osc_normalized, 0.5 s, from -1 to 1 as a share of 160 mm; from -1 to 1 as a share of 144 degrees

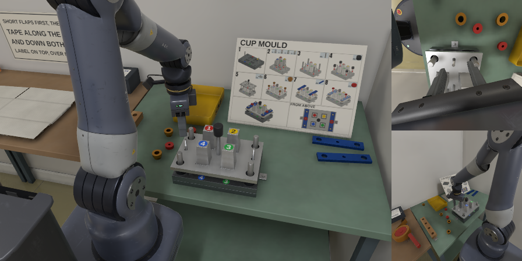R 381 -41 147, 0 -1 -100, 95 32 -1, 46. Base. Camera -297 -297 681, 76 24 -61, 27 -96 -5

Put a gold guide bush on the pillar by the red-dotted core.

[0.042, 0.520, -0.418, 0.002, 0.000, 0.020, 0.15, 0.000, 0.000, 0.000]
